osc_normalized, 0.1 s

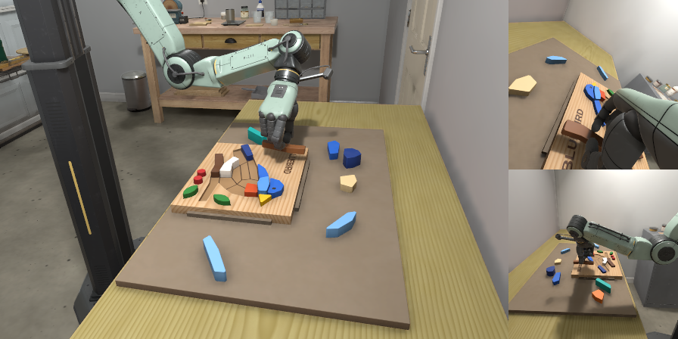R 516 -332 73, -2 -3 -100, -51 -86 4, 5, tips 22 37 129, 24 71 131, 8 53 77, -13 50 69. Base. Camera 390 -1269 509, 5 88 -47, 100 -7 -4

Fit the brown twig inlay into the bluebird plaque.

[-0.023, -0.019, 0.011, 0.000, -0.002, 0.054, 1.00, 0.000, 0.000, 0.000, 0.000, 0.000, 0.000, 0.000, 0.000, 0.000, 0.000, 0.000, 0.000, 0.000, 0.000, 0.000]
